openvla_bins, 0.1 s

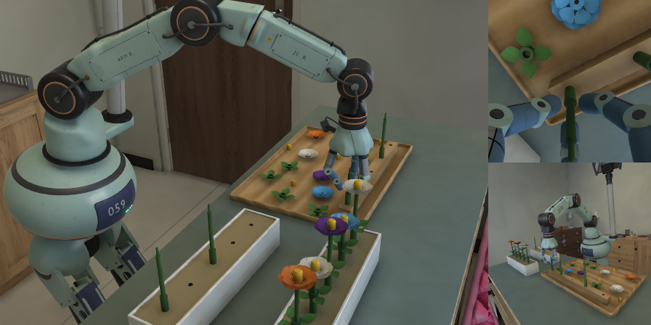R 239 50 1201, 4 88 47, 100 -5 1, 20, tips 0 -17 146, 16 9 147, -15 9 146. Base. Camera 699, -3 -88 -46

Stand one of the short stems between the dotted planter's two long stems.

128 128 128 128 128 128 21 128 130 128 126 127 128 129 127 128 128 128 128
